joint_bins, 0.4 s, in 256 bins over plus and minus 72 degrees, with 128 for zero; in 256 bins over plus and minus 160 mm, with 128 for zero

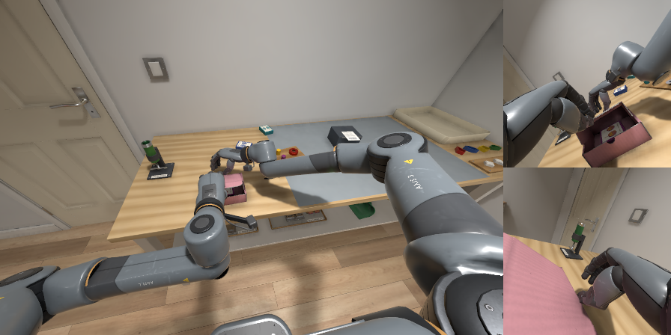R joints 77 49 -101 86 29 11 74, 645 32 57, 5 49 -87, 62 67 41, 24, tips 16 27 124, 25 68 125, 6 67 125, -14 68 121. L joints 38 43 -73 135 -25 -94 89, 481 22 133, 58 -5 -81, -81 -5 -58, 0, tips 16 -42 123, 24 -52 125, 6 -52 124, -13 -51 121. Torso joints 575. Base. Head -10 43. Camera 131 -15 535, 72 -13 -68, -17 -98 0

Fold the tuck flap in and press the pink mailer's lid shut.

128 128 128 128 128 128 128 68 128 128 127 128 128 128 128 128 128 128 128 128 127 128 118 119 107 130 138 1 128 128 128 128 128 128 128 128 128 128 128 128 128 128 128 128 128 128
